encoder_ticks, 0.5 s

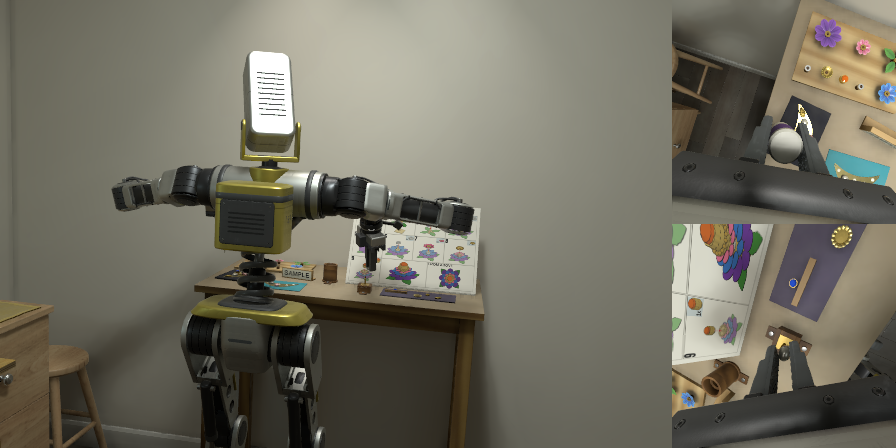R joints 69 65 -76 132 -116 85 121, 383 -232 88, 30 -1 -96, -79 -57 -24, 15. L joints 63 64 -57 125 -116 92 61, 435 266 139, 38 5 -92, 11 -99 0, 30. Torso joints 423. Base. Camera -1604 -521 492, 97 20 -14, 21 -98 5
2831,2792,1187,3552,732,3018,3429,15,2761,2773,1395,3467,732,3100,2740,30,423,0,0,2048

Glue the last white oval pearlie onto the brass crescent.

2894,2404,1097,3494,681,3192,3555,10,2761,2774,1396,3467,733,3100,2739,28,423,0,0,2048
